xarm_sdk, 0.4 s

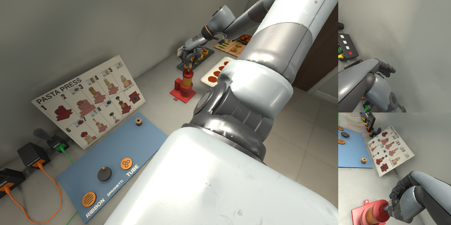R 343 -626 249, 1 1 -100, 85 53 1, 17, tips 14 29 123, 25 60 124, 6 66 124, -14 43 56. L 475 281 495, 50 -87 4, -82 -45 36, 96, tips 17 13 122, 29 -106 123, 6 -107 125, -18 -107 121. Base. Head -56 55. Camera 90 -59 683, 32 -47 -82, -83 -56 0
right.set_servo_cartesian([343.4, -626.0, 249.0, 179.5, -0.2, 122.0])
right.set_gripper_position(153)
right.move_thumb(14.2, 29.1, 123.1)
right.move_index(24.7, 60.0, 124.3)
right.move_middle(5.6, 65.8, 124.4)
right.move_ring(-13.6, 42.8, 56.0)
left.set_servo_cartesian([474.5, 281.3, 495.0, 84.0, -68.8, 35.3])
left.set_gripper_position(850)
left.move_thumb(16.9, 12.6, 122.0)
left.move_index(29.1, -105.9, 123.5)
left.move_middle(5.6, -106.9, 124.6)
left.move_ring(-18.0, -107.0, 121.0)
base.move(0.0, 0.0, 0.0)
head.move(-56.1, 55.2)

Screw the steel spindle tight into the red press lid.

right.set_servo_cartesian([343.9, -627.1, 248.1, 179.4, 0.3, 119.3])
right.set_gripper_position(2)
right.move_thumb(23.3, 51.0, 116.1)
right.move_index(23.9, 50.6, 121.2)
right.move_middle(5.6, 52.8, 119.4)
right.move_ring(-13.5, 42.8, 55.9)
left.set_servo_cartesian([474.9, 280.8, 495.1, 84.0, -68.8, 35.3])
head.move(-55.9, 55.2)
